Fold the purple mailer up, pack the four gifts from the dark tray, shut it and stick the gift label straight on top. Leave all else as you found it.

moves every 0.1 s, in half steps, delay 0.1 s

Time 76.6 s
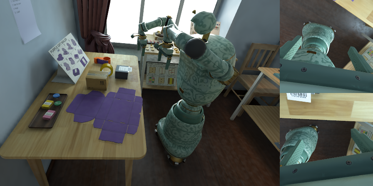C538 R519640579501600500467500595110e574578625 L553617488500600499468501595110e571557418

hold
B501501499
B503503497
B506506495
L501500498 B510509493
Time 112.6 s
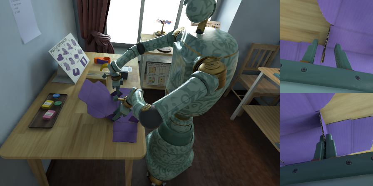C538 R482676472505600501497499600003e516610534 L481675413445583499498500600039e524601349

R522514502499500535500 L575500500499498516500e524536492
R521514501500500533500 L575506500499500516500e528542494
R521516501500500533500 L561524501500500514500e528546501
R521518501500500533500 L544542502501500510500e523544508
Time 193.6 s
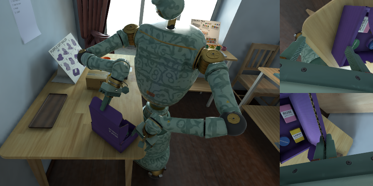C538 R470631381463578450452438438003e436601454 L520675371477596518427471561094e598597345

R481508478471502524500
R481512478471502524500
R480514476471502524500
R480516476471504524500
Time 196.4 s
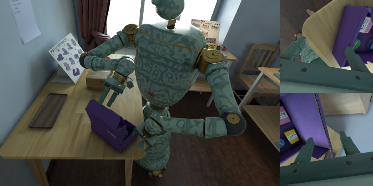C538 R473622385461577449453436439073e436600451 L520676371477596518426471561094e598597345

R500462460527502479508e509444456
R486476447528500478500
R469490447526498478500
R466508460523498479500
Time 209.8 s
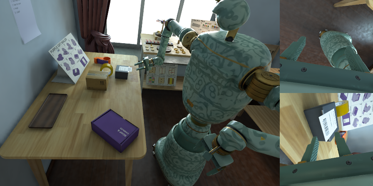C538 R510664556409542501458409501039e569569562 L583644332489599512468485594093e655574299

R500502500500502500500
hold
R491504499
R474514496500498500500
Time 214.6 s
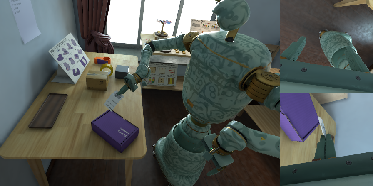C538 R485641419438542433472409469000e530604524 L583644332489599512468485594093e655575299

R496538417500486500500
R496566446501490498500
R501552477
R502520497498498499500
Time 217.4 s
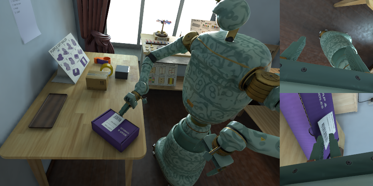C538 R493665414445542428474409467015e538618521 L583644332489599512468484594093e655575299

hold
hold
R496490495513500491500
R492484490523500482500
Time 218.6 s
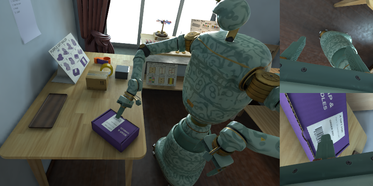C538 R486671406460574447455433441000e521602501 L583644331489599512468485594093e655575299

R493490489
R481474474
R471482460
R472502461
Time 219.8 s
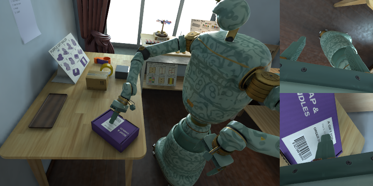C538 R477667393460574447455433441000e518599486 L583644331489599512468485594093e655575299

R484518480
R494522494
R502516501
hold
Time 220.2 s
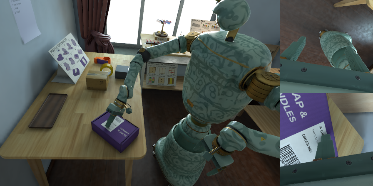C538 R475670390459574446456433441000e519601482 L583644332489599512468485594093e655574299

hold
R510474514501500498540
R521440527501500498540
R533426542500500500540
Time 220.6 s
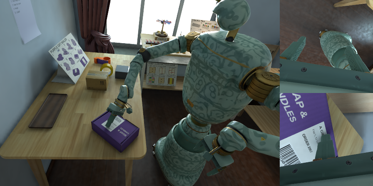C538 R476666391459574447455433441024e518598487 L583644331489599513468484594093e655575299

R545440557500500500538
R549448564
R551452565
R549454562
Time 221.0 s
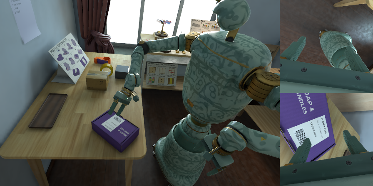C538 R485654403459574447455433441077e518592504 L583644332489599513468484594093e655575299

R545458557e510470563
R527474536
R510490514
hold
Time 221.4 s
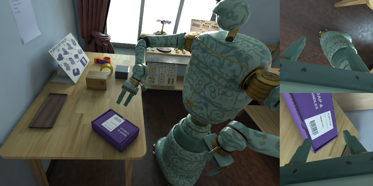C538 R492647413459574447455433441077e519589512 L583644332489599512468484594093e655575299

hold
hold
hold
hold
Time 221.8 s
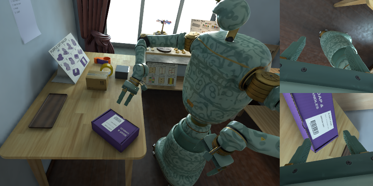C538 R492647413459574447455433441077e519588512 L583644332489599512468485594093e655575299

R502498501
hold
hold
hold
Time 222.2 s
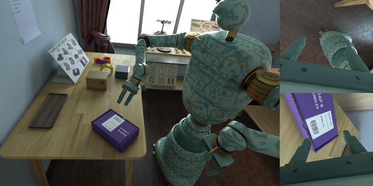C538 R492647413459574447455433441077e519588512 L583644332489599512468485594093e655575299

hold
hold
hold
hold
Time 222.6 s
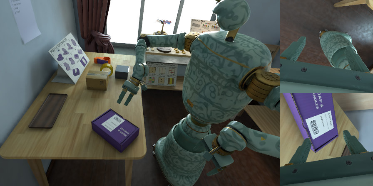C538 R492647413459574447455433441077e519588512 L583644332489599512468485594093e655575299

done
